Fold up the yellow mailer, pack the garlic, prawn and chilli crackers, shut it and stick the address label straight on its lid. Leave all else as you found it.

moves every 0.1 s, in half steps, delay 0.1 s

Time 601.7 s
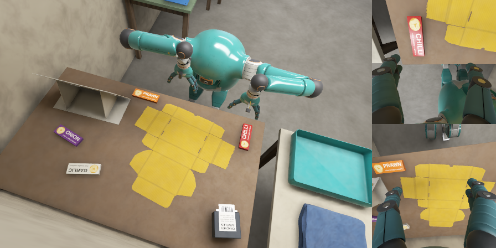C561 R510722431500600500594500465126t500425646i512574647m488574647e447681465 L590735401499600500406499535126t500575645i512426647m488426647e662696411

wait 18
R500498500t500501500i500499500m500499500 L500498500t500499500i500501500m500501500
R500492500t500509500i500491500m500491500 L500492500t500491500i500509500m500509500
R500486500t500512500i500488500m500488500 L500486500t500488500i500512500m500512500
Rt500511499i500489499m500489499 Lt500489500i500511500m500511500
Rt500508499i500490499m500490499 Lt500492500i500511500m500511500
R500500500t500506500i500489500m500489500 L500500500t500494500i500511500m500511500
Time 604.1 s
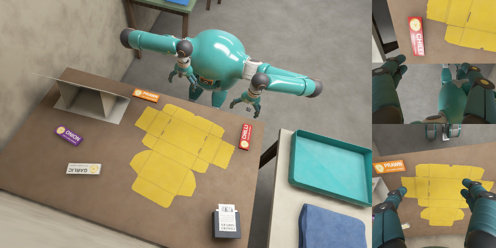C561 R510720431500600500594500465108t500437646i512562647m488562647e447680465 L590733401499600500406499535109t500564646i512438647m488438647e662695411

Rt500506500i500488500m500488500 Lt500494500i500511500m500511500
Rt500506500i500488499m500488499 Lt500494500i500511500m500511500
R500498500t500507500i500488495m500488495 L500498500t500493500i500511496m500511496
R500490500t500508500i500487489m500487489e499506486 L500488500t500492500i500511492m500511492e498500494
R501476502t500509500i500487486m500487486e499506477 L500476500t500492499i500513485m500513485e496494491
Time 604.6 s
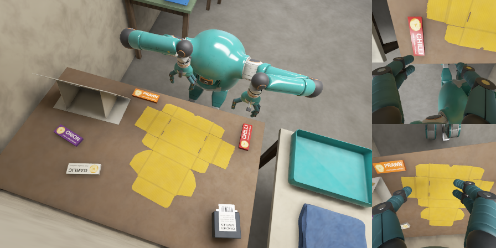C561 R510720431500600500594500465080t500446646i512544645m488544645e447680465 L590733401499600500406499535082t500554646i512455646m488455646e662695411

R501464502t500509496i500489489m500489489e501496476 L500464500498500501500t500491496i500510487m500510487e496484491
R501454502498500501500t500509492i500490494m500490494e503486481 L501454502t500491493i500504493m500504493e494474491
R501444502t500509488i500498498m500498498e507478484 L501444502t500491490i500501497m500501497e492470490
R500446500t500512488i500496500m500496500e508474488 L501446502t500490487e491468493
R502456499t500510491e506472493 L500456500t500490496i500503499m500503499e495466498
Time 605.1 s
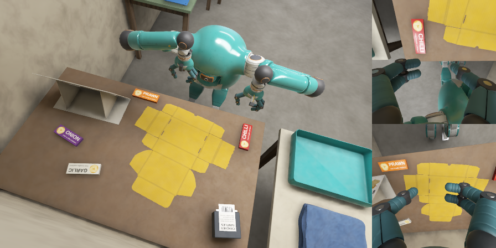C561 R510707432499600499594500465047t500463636i512527631m488527631e448677459 L590720401498600499406499535052t500538637i512468631m488468631e660688408

R501462502t500508496e506470498 L500460500t500490501i500509497m500509497e497466499
R501458502t500502501e504468500 L501458502498500501500t500505504i500500501m500500501e498464501
R501456502498500501500t500498503i500496499m500496499e505466502 L501456502t500503497i500497501m500497501e499462503
R501458502t500503500i500500499m500500499e506466504 L500458500t500503495e497462503
R500464500i500501500m500501500e504468505 L500466500i500498500m500498500e499466503
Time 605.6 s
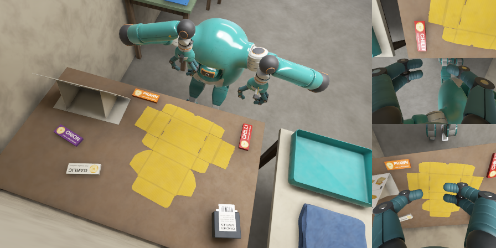C561 R511696432499600498594500465036t500471631i512524631m488524631e449670459 L590709401498600498406499535045t500533635i512471631m488471631e660680408

R500460500e505466507 L500460500t500499497e497464503
R500460500t500501499e506464509 L500458500e498462505
R500460500e508466510 L500460500e498462505
R500460500e509466512 L500462500e497462508
R499470498e509474512 L499470498e497470508
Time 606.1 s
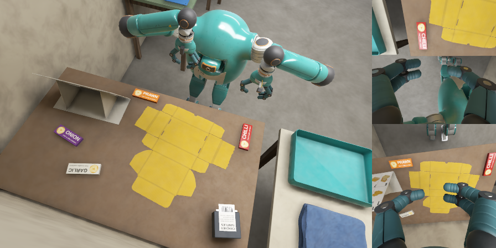C561 R511683432499600498594500465033t500474630i512525631m488525631e451658462 L590696402498600498406499535046t500532629i512469631m488469631e659668410

R498486494502500499500e507486512 L499484498502500499500e496482506
R499500492504500499500e505502502 L498498494504500499500e493500498
Re500510496 L499506496e494508496
hold
R501492502
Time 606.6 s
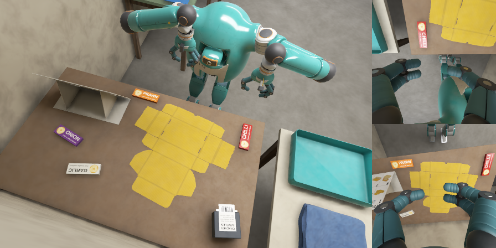C561 R510682431500600501594500465033t500474630i512525631m488525631e452658462 L590695401499600501406499535046t500532629i512469631m488469631e658667410

hold
E500501
E494514
E483542
E471572
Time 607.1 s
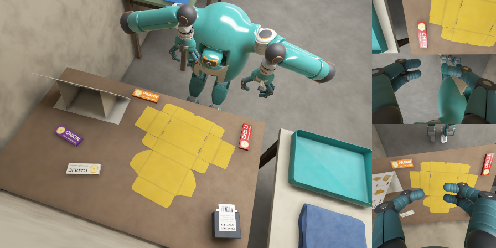C561 R510682431499600500594500465033t500474630i512525631m488525631e452658462 L590694401499600501406499535046t500532629i512469631m488469631e658667410

L500498500 E463592
E464590
E473567
hold
hold
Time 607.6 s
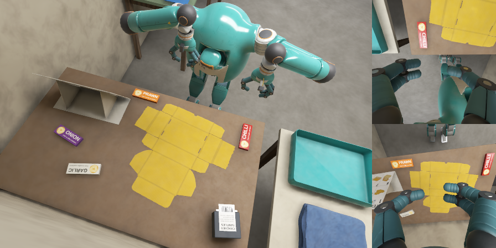C561 R510681431499600500594501465033t500474630i512525631m488525631e452658462 L590694401499600500406499535046t500532629i512469631m488469631e658667410

hold
hold
hold
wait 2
B501502498
B503508491
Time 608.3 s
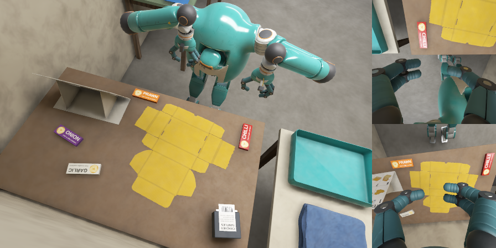C561 R510681431499600500594500465033t500474630i512525631m488525631e453658462 L590694401499600500406499535046t500532629i512469631m488469631e658667410

B505515482
L505502497500500500500 B508522474
B510527469
B511530465
B512532462
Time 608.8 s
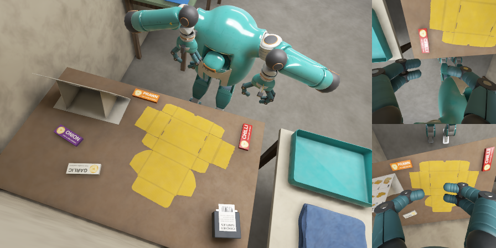C561 R512681428499600500590500457033t500474630i512525631m488525631e457658464 L589694391499600500410499543046t500532629i512469631m488469631e658667397

B512532462
B511529465
B510525470
R497500503 B508520476
B505514484
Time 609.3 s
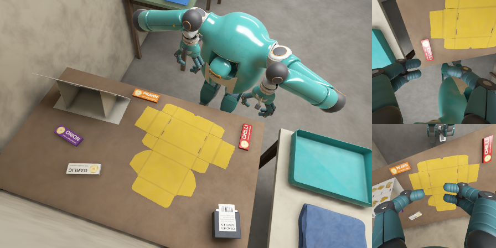C561 R515681424499600500584501445033t500474630i512525631m488525631e465658467 L586694377499600501416499555046t500532629i512469631m488469631e655667373

B502506493
hold
hold
hold
hold
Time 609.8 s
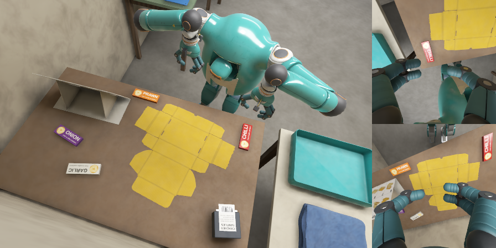C561 R515681424499600500583500444033t500474630i512525631m488525631e466658467 L585694376499600500417499556046t500532629i512469631m488469631e654667368

hold
hold
hold
E501500
E513497
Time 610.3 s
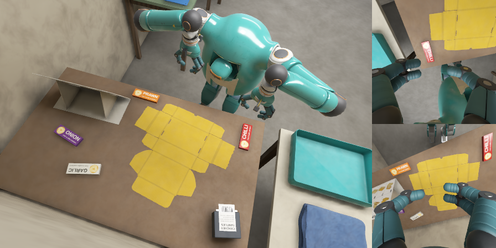C561 R515681424499600500583500444033t500474630i512525631m488525631e466658467 L585694376499600500417499556046t500532629i512469631m488469631e654667368

E535491
E554485
E555485
hold
hold
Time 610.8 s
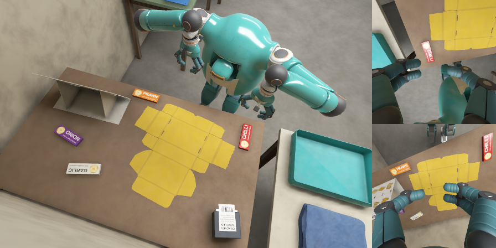C561 R515681424499600500583500444033t500474630i512525631m488525631e466658467 L585694375499600500417499556046t500532629i512469631m488469631e654667368

hold
hold
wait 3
R500502500
R498508497500504500500
R494524490500512500500
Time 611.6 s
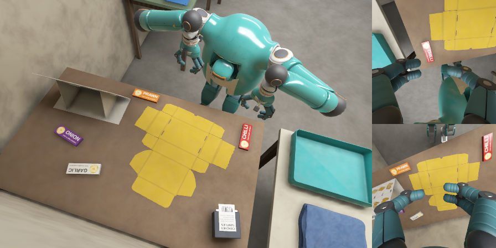C561 R515682423499600500582500443033t500474630i512525631m488525631e466658467 L585694375499600500417499556046t500532629i512469631m488469631e654667368

R491548482498522501500e491532494
R487570475498534501500e488550489
R486588471498542501500e486562490
R485606472497548502500e484572494
R487622475494554502500e484582501
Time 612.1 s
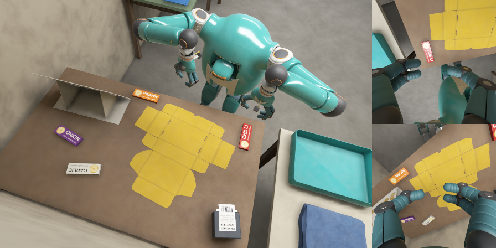C561 R512699417498600499563500422033t500474630i512525631m488525631e464668466 L585694375499600500417499556046t500532629i512469631m488469631e654667368

R492634479493558500500e486594504
R496636486491560496500e488598510
R504640495490560495500e489604516
R512634504491558494500e495604522
R519620512490556492500e501596528
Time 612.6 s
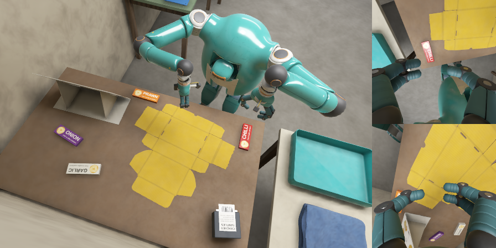C561 R511736413498600493512493401033t500474630i512525631m488525631e460694467 L585695375499600501417499556046t500532629i512469631m488469631e653668368

R526612519490552488500e503592534
R531598523490548488500e504584536
R530578521491542486500e507570533
R529562520493534488500e509558532
R523548518495526489500
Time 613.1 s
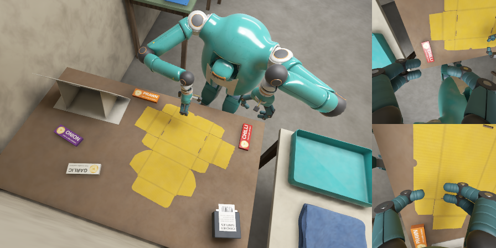C561 R518763418504599484467487407033t500474630i512525631m488525631e461717476 L585694375499600500417499556046t500532629i512469631m488469631e654667368

R517530513497518492500
R510518508498510497500
R504506502499504498500
hold
hold
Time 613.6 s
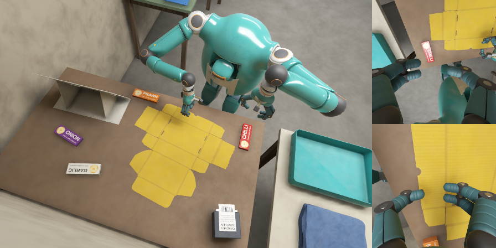C561 R521769420506598481455486412033t500474630i512525631m488525631e463724480 L585694375499600500417499556046t500532629i512469631m488469631e654667368

R500500500
hold
L495504503503502501500
L489508509507504503500
L484512515510506505500
L478516521516508506500e496504498
L472520527521508508500e495508496
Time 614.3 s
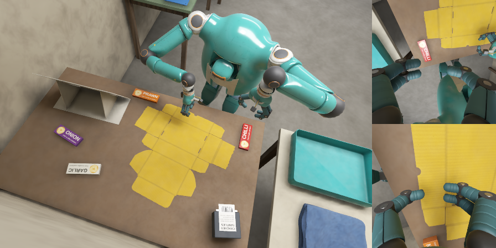C561 R521769420506598482455486412033t500474630i512525631m488525631e463724480 L583696378497600506420493559046t500532629i512469631m488469631e653668368

L468520535525508510500e494512494
L462522541528510515500e491518494
L456522547532510517500e491518494
L452520552538510519500e491520494
L447518555542508521500e486524492
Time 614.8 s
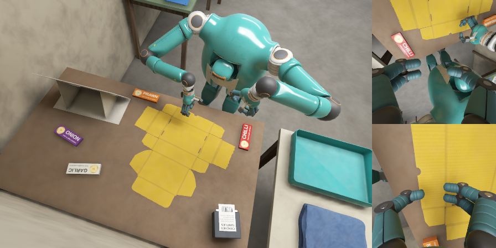C561 R521769420506598482455486412033t500474630i512525631m488525631e463725480 L571702391485592537428464560046t500532629i512469631m488469631e650673366

L443510555544504522500e489526493
L438506556548500524500e486528492
L433500552549494526500e489532493
L430498547552490526500e489536493
L425490535554484525500e491536494
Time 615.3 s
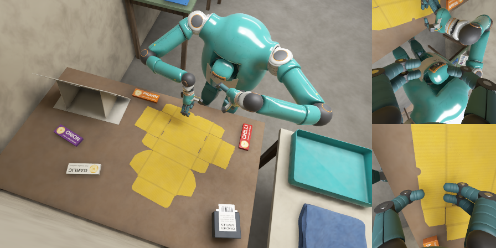C561 R521769420506598482455486412033t500474630i512525631m488525631e463724480 L555703405469566569439431538046t500532629i512469631m488469631e647679364

L421492521554476525500e490542495
L416494506553468521500e491546496
L414500491551462517500e489546498
L414514472550454511500e490548499
L413532453548448505500e491550501
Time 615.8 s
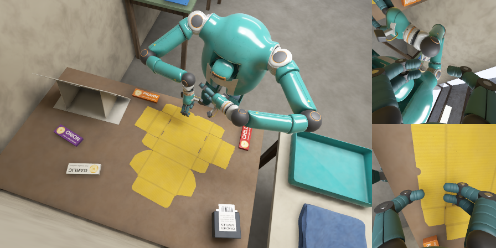C561 R521769420506598482455486412033t500474630i512525631m488525631e463724480 L532701408439520577451414484046t500532629i512469631m488469631e642690363

L415548440545444500500e488554503
L411562431543440494500e479560504
L405568425545440488500e464564506
L404568423548442482500e450560508
L413568422550444471500
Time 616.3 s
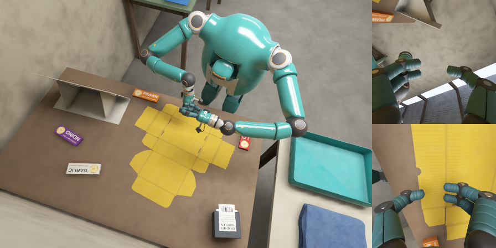C561 R521769420506598482455486412033t500474630i512525631m488525631e463725480 L506715389408499539471435429046t500532629i512469631m488469631e636705363

L430576426551448461500
L449580435550450456500e456524509
L466590450551454454500e459522510
L480598468549458450500e459520510
L494590475548460448500e461510506
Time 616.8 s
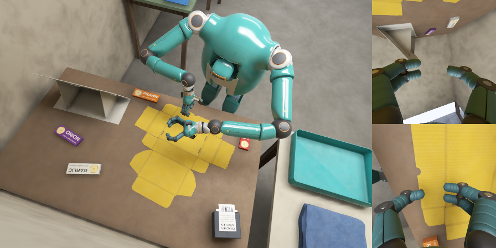C561 R521769420506598482455486412033t500474630i512525631m488525631e463724480 L492739372404528500495484401046t500532629i512469631m488469631e623714365

L510570479546460452500e466498503
L522554482542458454500
L531542485540458455500
L538534493537460458500
L544530498534462460500
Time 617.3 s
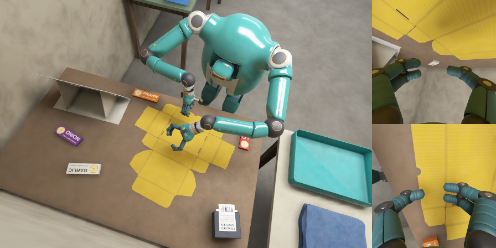C561 R521769420506598482455486412033t500474630i512525631m488525631e463724480 L498757367428568488534519408046t500532629i512469631m488469631e615713366

L545524504529462460500
L548518508525464461500
L548512512521468463500
L549506514521472466500
L547502515517474468500
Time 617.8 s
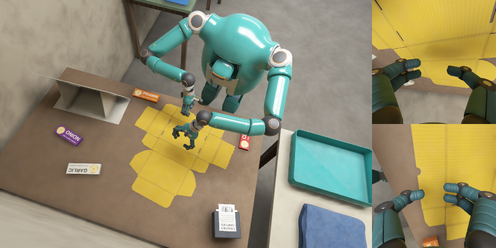C561 R521769420506598482455486412033t500474630i512525631m488525631e463724480 L511762369461591489569521430046t500532629i512469631m488469631e609709366

L543498515514476470500
L540496515511478472500e483494503
L537494514507482474500
L534492512507486477500
L528490511505488482500
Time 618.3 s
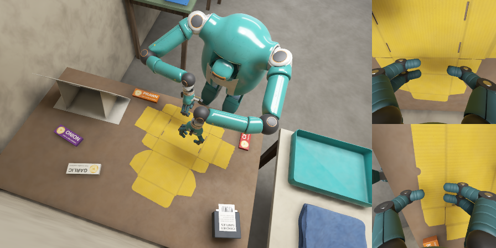C561 R521769420506598482455486412033t500474630i512525631m488525631e463724480 L524761373488599494585507448046t500532629i512469631m488469631e605706366

L523492509505490485500
L518494505502492489500
L512496504502494492500
L507498503
L501498502501500497500
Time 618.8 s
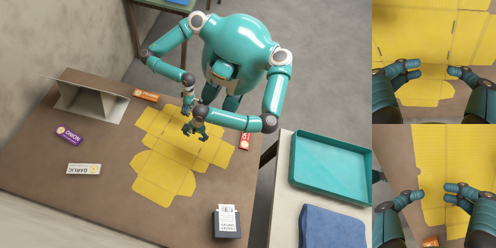C561 R521769420506598482455486412033t500474630i512525631m488525631e463724480 L529760375499600496589499455046t500532629i512469631m488469631e604704366

L500500500
hold
hold
R502508515 L500520500
R503518531 L502544499
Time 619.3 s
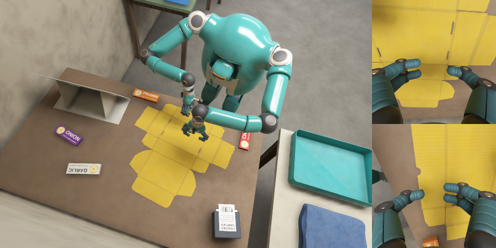C561 R521769421506598481455486412033t500474630i512525631m488525631e463724480 L529760375500600496589498455046t500532629i512469631m488469631e603704367

R504526536 L502570499
R504530528 L502584499
R502530518 L503582501
R500526507 L500570500
R500524500 L500550500
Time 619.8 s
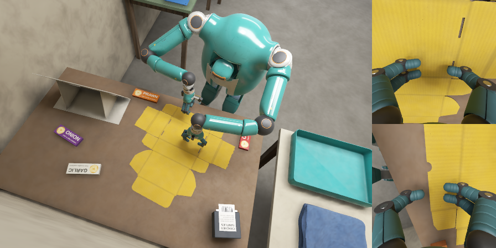C561 R522776428506598482455486412033t500474630i512525631m488525631e462728486 L530779375500600496589498455046t500532629i512469631m488469631e604713369

R500522500 L500534500
R500514500 L502526499
L500524500
L502520499499500498500
hold
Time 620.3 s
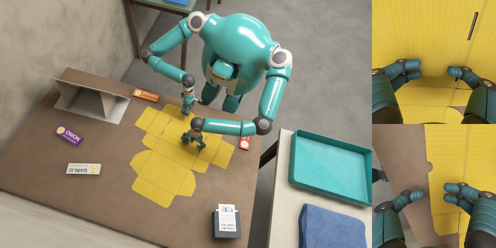C561 R522780428506598482455486412033t500474630i512525631m488525631e463730488 L529786375499600496589499455045t500533629i512470629m488470630e603718371

Li500498503
R499500498 Lt500499502m500498502
Li500497504
hold
Lt500499502i500497504m500497502
Lm500497502
R497498495 Li500496505m500497503
Lt500499502
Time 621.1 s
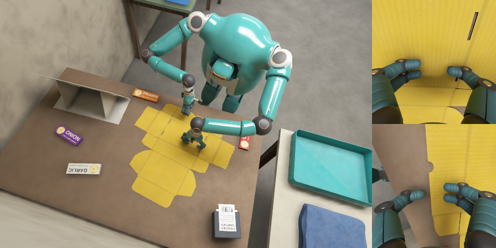C561 R522780428506598482455486412033t500474630i512525631m488525631e463730488 L529786375500600496589499455045t500532629i512470629m488470630e603718371

hold
Li500495505
hold
Lm500496503
R500500496 L505520497t500500502
R503500493500502500500 L509520492499502498500i500494505m500496502
R509500492 L514520484m500496502
R512500490500504500500 L518520479498502497500
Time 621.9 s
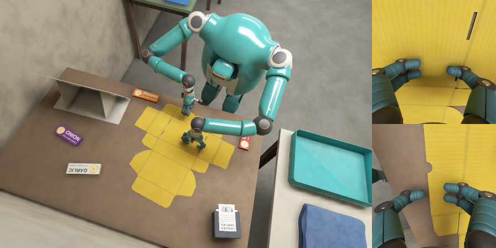C561 R523780427506598482455486412033t500474630i512525631m488525631e463731487 L529786375499600497589500454045t500531630i512469630m488469631e604718371

R516500488 L521520473497504495500
R518500487500504500500 L522522472497504495500t500502501
R519500485500506500500 L522522472497502495500t500503500i500502503m500501500
R518500487500506500500 L522522474497502495500i500504503m500502500
R518500487500504500500 L520522480497502495500i500507503m500503500
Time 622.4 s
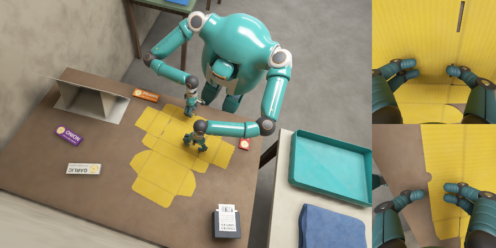C561 R527780425505598481451486414033t500474630i512525631m488525631e467733482 L532786371498600497587501450051t500531630i512461631m488465632e607717369

R515500486500504500500 L516522485496502493500t500502501i500508502m500502500
R513500487500504500500 L514522489496502493500t500497500i500511500m500504499
R512500490 L512522493496502493500t500493498i500513498m500507498
R509500492500502500500 L512522493497502495500t500491498i500514498m500508498
Lt500494498m500507498
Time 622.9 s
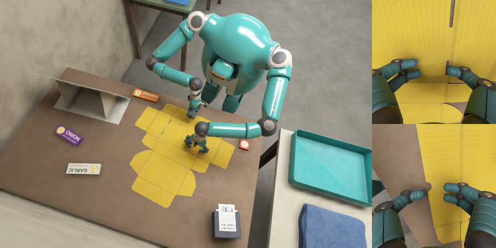C561 R531780422505598481449486415033t500474630i512525631m488525631e470735478 L533786369498600497585500448045t500530629i512466630m488470631e608717369

L508516497t500499500i500503501m500502500
Lt500503501i500499502m500499501
Lt500504502i500498503m500497502
Lt500505502i500497503m500496502
Li500496503
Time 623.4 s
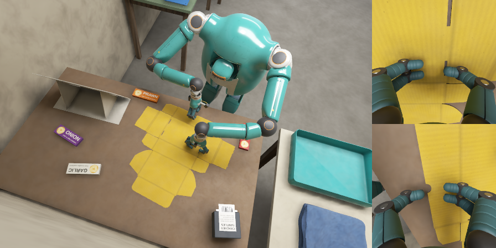C561 R532780421505598481448486416033t500474630i512525631m488525631e471735477 L534787368499600497585499447034t500526627i512474628m488475628e608717369

R501504502 Lt500504502m500496502
Lt500504502m500496502
Li500496503
Lt500504502m500496502
hold
R498502501
R481510512500496500500 Lm500496502
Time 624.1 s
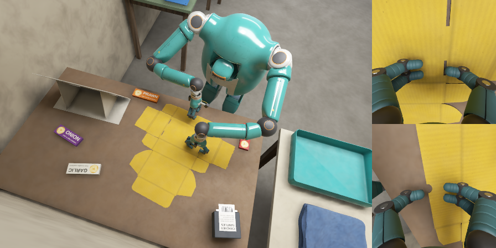C561 R532780422505598481448486416033t500474630i512525631m488525631e471735478 L534787368499600496585499447037t500528627i512473628m488474628e608717369

R463520521500490500500
R455524526500488500500 Lm500496502
R459524526500490500500
R475516516500494500500
hold
